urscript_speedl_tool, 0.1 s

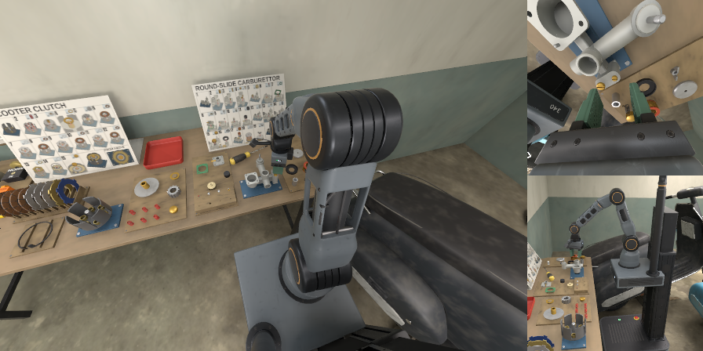R 58 551 455, 0 100 0, 12 0 99, 44. Base. Head -17 54. Camera 650, 0 80 59, 100 0 0

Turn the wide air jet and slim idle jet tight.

speedl(in_tool([-0.011, -0.008, 0.024, 0.00, 0.00, -1.02]), a=5)
rq_move(136)
set_base([0.000, 0.000, 0.00])
set_head([0.00, 0.00])
